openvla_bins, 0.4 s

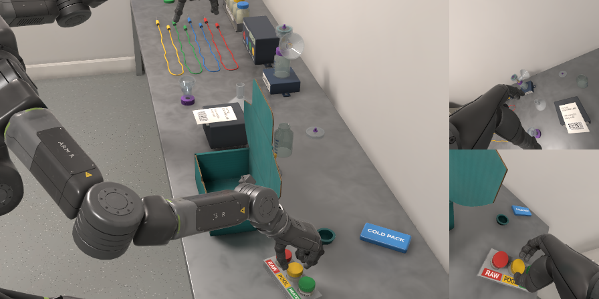R 151 238 1328, -1 83 56, 96 -15 23, 30, tips 16 22 125, 24 68 125, 6 68 126, -10 43 56, -22 42 51. L -77 -365 1689, 0 83 56, -85 29 -43, 96, tips 15 12 123, 24 -105 124, 6 -106 125, -10 -40 66, -21 -39 60. Base. Camera 1009, 0 -82 -57

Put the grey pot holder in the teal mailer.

125 115 116 129 108 114 185 127 111 128 128 146 128 128 145 128 128 126 133 128 127 131 128 128 128 128 128 128 255 128 128 128 128 128 128 128 128 128 128 128 128 128 128 128 128 128 128
